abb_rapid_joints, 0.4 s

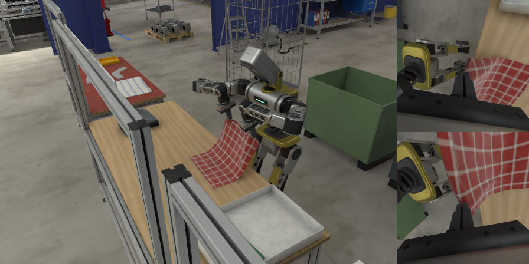R joints 90 47 -72 135 -61 101 9, 234 -141 1041, -28 3 -96, 95 -11 -28, 3. L joints 107 39 -92 125 -58 93 -10, 265 113 1041, -28 4 -96, 95 -10 -28, 2. Torso joints 416. Base. Camera 1315 1222 1977, -45 -73 -51, -83 55 -6
T_ROB_R: MoveAbsJ [89.8,47.2,-72.1,134.6,-61.1,100.5,8.6], vmax, fine, tool0;
T_ROB_R: g_MoveTo 2.5;
T_ROB_L: MoveAbsJ [106.6,38.6,-92.1,125.1,-58.4,92.5,-9.6], vmax, fine, tool0;
T_ROB_L: g_MoveTo 2.5;
Set_torso [415.6];
Set_base [0.0,0.0,0.0];

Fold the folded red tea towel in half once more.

T_ROB_R: MoveAbsJ [90.0,46.9,-72.0,134.3,-60.3,100.8,8.9], vmax, fine, tool0;
T_ROB_R: g_MoveTo 4.4;
T_ROB_L: MoveAbsJ [106.7,38.6,-91.7,124.9,-57.8,93.0,-9.5], vmax, fine, tool0;
T_ROB_L: g_MoveTo 4.4;
